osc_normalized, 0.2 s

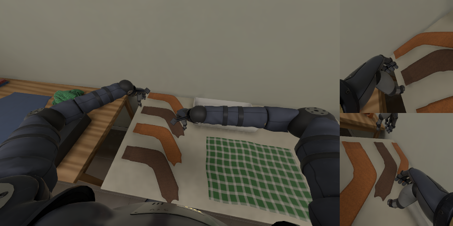R 511 -3 928, 0 0 -100, 89 46 0, 61, tips 15 8 125, 21 85 126, 4 83 126, -12 82 122, -27 84 109. L 654 277 929, -1 0 -100, -100 0 1, 57, tips 15 -11 124, 21 -82 125, 4 -83 125, -12 -81 122, -27 -83 109. Base. Head 8 50. Camera 127 11 1474, 64 9 -77, 14 -99 0

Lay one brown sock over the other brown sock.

[0.048, 0.052, -0.164, -0.003, -0.012, 0.065, -0.14, 0.000, 0.014, 0.000, 0.000, -0.022, 0.000, 0.000, -0.013, 0.000, 0.000, -0.010, 0.000, -0.001, -0.006, 0.000, 0.077, 0.007, -0.170, 0.000, 0.000, 0.000, -0.02, 0.001, -0.015, 0.000, 0.000, 0.020, 0.000, 0.000, 0.019, 0.000, 0.000, 0.015, 0.000, -0.001, 0.018, -0.002, 0.000, 0.000, 0.000, 0.000, 0.000]
